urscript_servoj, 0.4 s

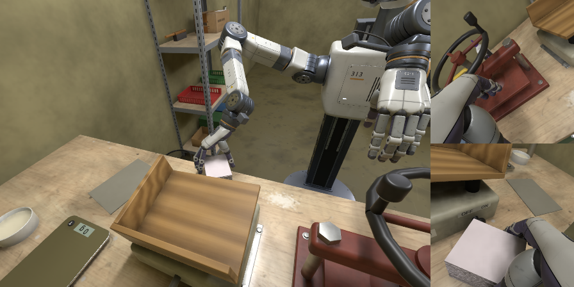R joints -36 122 20 107 62 -51 118, 585 -433 51, 29 19 -94, 55 -84 0, 96, tips 15 -10 124, 21 103 125, 4 104 125, -12 104 122, -28 103 103. L joints 110 8 -78 84 72 -97 73, 563 -57 246, 0 0 -100, -100 0 0, 96, tips 15 12 123, 21 -106 124, 4 -106 125, -13 -107 122, -28 -104 102. Torso joints 596. Base. Camera 1003 -207 519, -70 -37 -61, -41 91 -8
servoj([-0.6354, 2.1269, 0.3425, 1.8755, 1.0908, -0.8982, 2.0652]) # right
rq_move(0) # right
set_thumb([0.015, -0.010, 0.124]) # right
set_index([0.021, 0.103, 0.125]) # right
set_middle([0.004, 0.104, 0.125]) # right
set_ring([-0.012, 0.104, 0.122]) # right
set_little([-0.028, 0.103, 0.103]) # right
servoj([1.9195, 0.1480, -1.3644, 1.4649, 1.2593, -1.6933, 1.2674]) # left
rq_move(0) # left
set_thumb([0.015, 0.012, 0.123]) # left
set_index([0.021, -0.106, 0.124]) # left
set_middle([0.004, -0.106, 0.125]) # left
set_ring([-0.013, -0.107, 0.122]) # left
set_little([-0.028, -0.104, 0.102]) # left
set_torso([0.596])
set_base([0.000, 0.000, 0.0000])

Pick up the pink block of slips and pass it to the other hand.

rq_move(38) # right
set_thumb([0.015, -0.001, 0.124]) # right
set_index([0.021, 0.094, 0.125]) # right
set_middle([0.004, 0.096, 0.125]) # right
set_ring([-0.012, 0.096, 0.122]) # right
set_little([-0.028, 0.098, 0.106]) # right
